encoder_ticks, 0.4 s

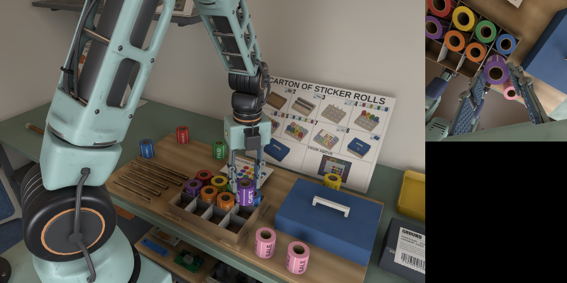R joints 26 24 23 120 -15 38 -40, 439 -47 155, 1 0 -100, 73 -68 1, 47. Torso joints 380. Base. Camera -111 -341 664, 69 49 -53, 57 -82 -3
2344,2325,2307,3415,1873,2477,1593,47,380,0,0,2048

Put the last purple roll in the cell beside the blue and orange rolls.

2338,2333,2301,3425,1866,2462,1603,35,380,0,0,2048
